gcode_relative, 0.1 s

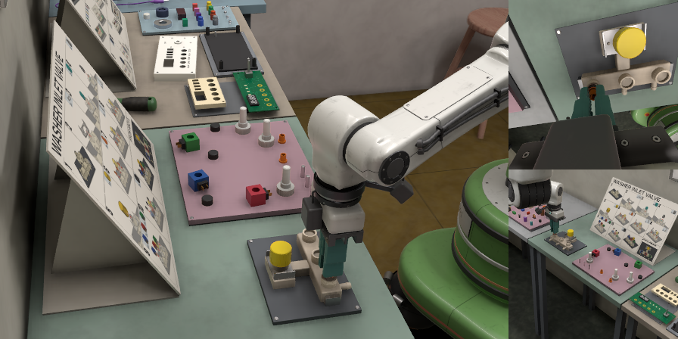R 869 188 54, 0 0 -100, -42 -91 0, 10. Base. Camera 1449 757 744, -51 -66 -55, -80 60 2

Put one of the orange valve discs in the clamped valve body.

G91 G1 X0.5 Y-0.3 Z-1.3 A0.0 B0.0 C0.0 S0.0
